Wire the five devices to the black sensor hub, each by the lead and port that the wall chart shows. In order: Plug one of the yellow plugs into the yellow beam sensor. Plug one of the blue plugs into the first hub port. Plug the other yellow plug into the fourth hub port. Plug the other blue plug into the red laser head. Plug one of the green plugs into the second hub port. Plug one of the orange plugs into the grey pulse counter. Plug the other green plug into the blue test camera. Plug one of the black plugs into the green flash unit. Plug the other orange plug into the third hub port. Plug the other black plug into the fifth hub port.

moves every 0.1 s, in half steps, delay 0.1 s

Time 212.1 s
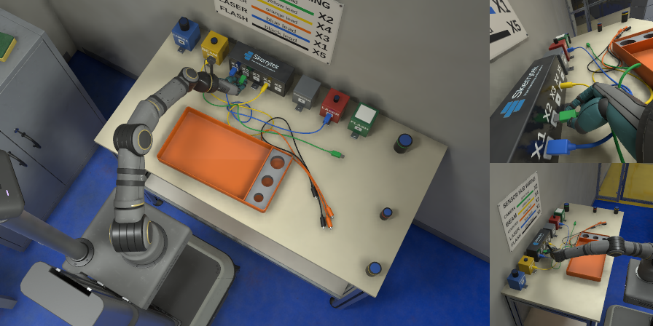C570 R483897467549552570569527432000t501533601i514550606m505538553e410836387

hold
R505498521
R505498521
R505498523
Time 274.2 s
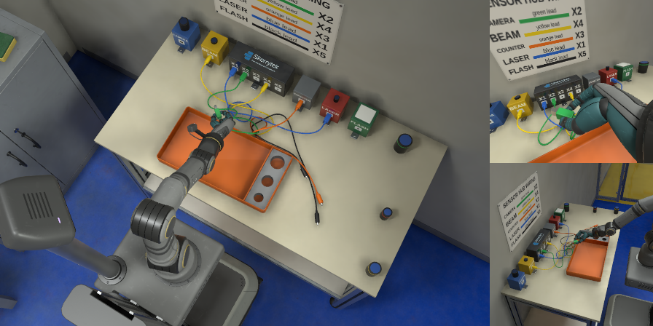C570 R465870421468556576592500539004t513527604i514549605m506537553e436794319

R497500503
hold
hold
hold
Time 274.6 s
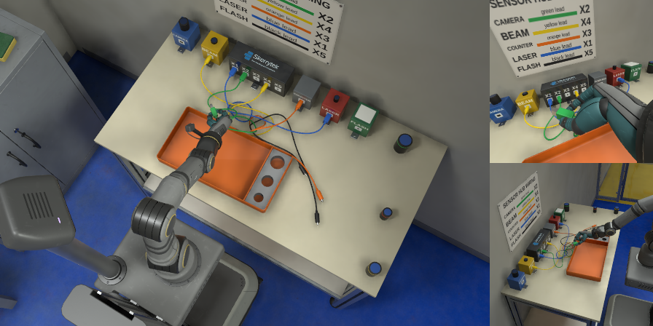C570 R463870422465556575591500542004t513527604i513550605m506537553e436795319

hold
R502498502
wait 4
B500503500
B500512500
R500500502 B500524500
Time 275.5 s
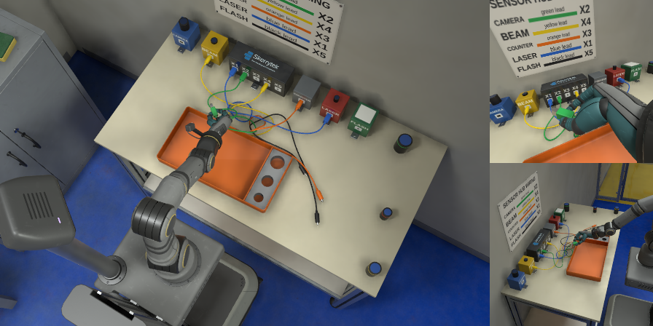C570 R463870423465556575591500542004t513527604i513550605m506537553e436795320

B500535500
B500545500
B500554500
B501560499
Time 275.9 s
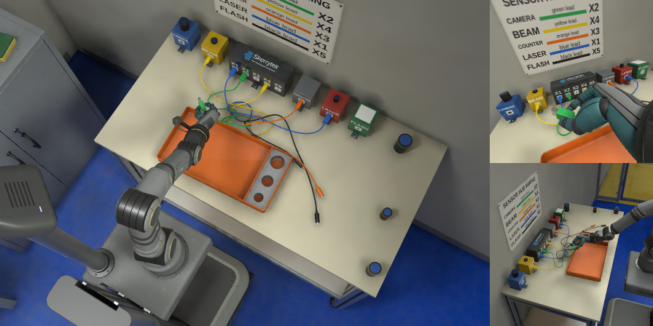C570 R449870431465556575591500542004t513527604i513550605m506537553e419795330

B501564499
Rt503507498 B500566500
Rt504509497i502489496 B500566500
Rt504511497i502487495 B500564500
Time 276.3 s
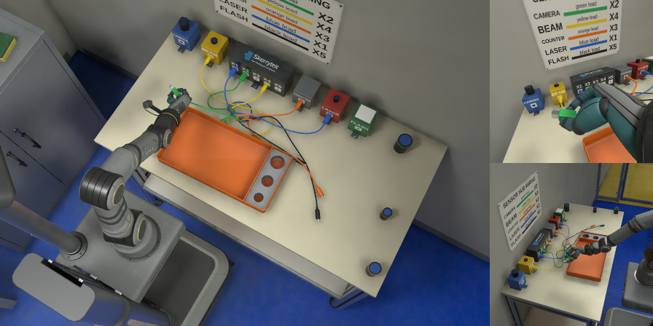C570 R428870443465556575591500542004t512527604i513550605m506537553e401795340

Rt504509498i502489496 B500559500
Rt503507499i501491497 B500551499
B500542499
B500532500
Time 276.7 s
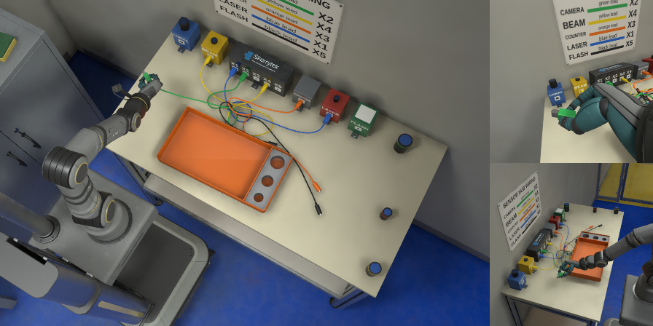C570 R406870456465556575591500542005t514527604i513550605m506537553e379795353

B500520500
B501509500
hold
hold
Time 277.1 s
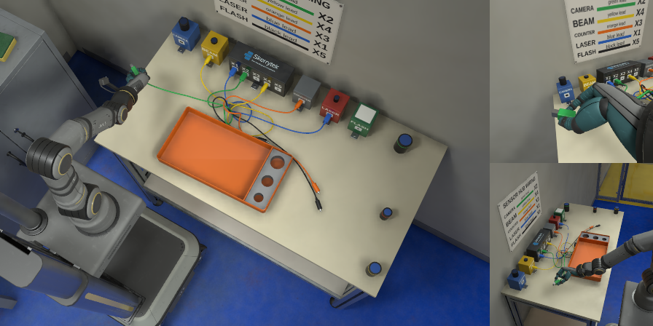C570 R398870461465556575591500542005t514526604i513550605m506537553e371795358

hold
hold
hold
hold
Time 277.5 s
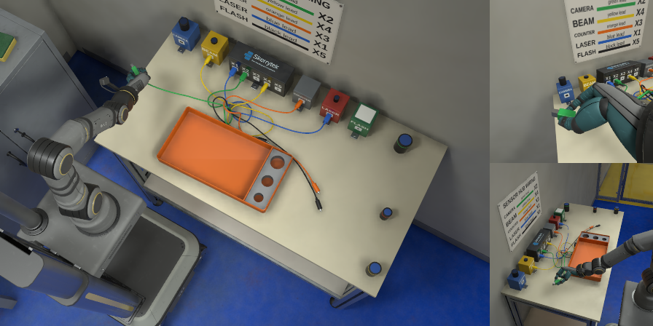C570 R398870461465556575591500542005t515526604i513550605m506537553e371795358

hold
hold
R505506505495506507500
R506514511491514516500
R508524517485520524500
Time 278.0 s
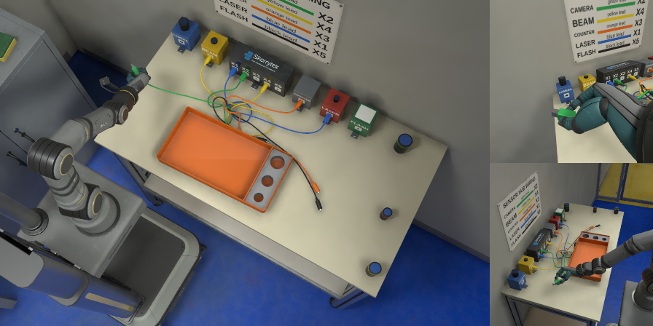C570 R399870461465556575591501541005t515526604i513550605m506537553e371795358

R508530519482524529500
R509530521482526531500t500507498i501492498
R509532521483526534500
R509532521483526534500
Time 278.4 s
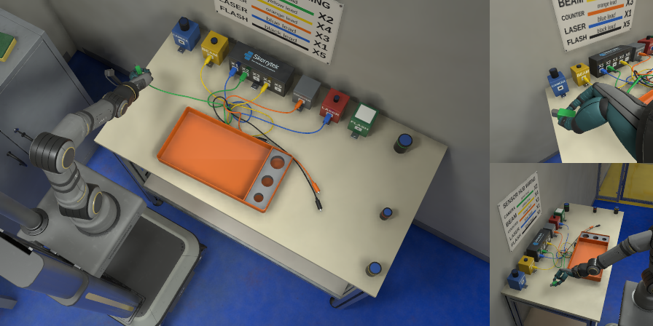C570 R400875464466558574594518528005t515526604i513550605m506537553e372795362

R509532521485524536500
R507530523487524536500
R511530522487526536500
R513530524487526536500
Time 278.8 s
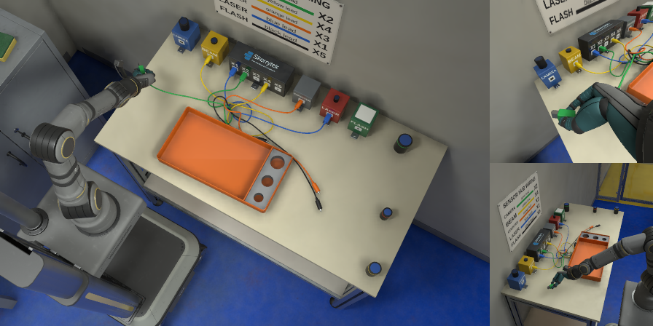C570 R401881468465557574590543510005t514526604i513550605m506537553e369798372

R515530523489524535500
R518528525492524537500e495524552
R520528524492524539500
R522524526494524538500
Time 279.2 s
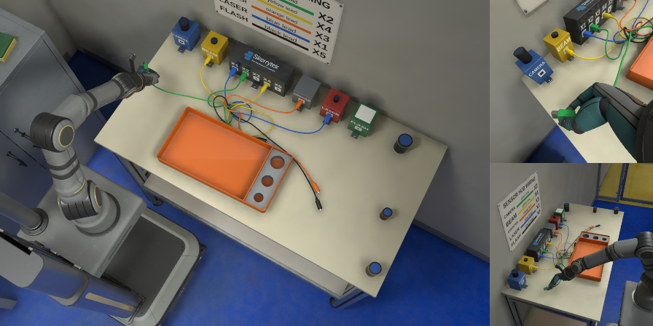C570 R403885472464555575581559496005t514526604i513550605m506537553e368801379

R524522525496522540500
R526518527496522540500t500509498i502490497
R528516527498522539500t500508498i502491497
R528514527500522539500
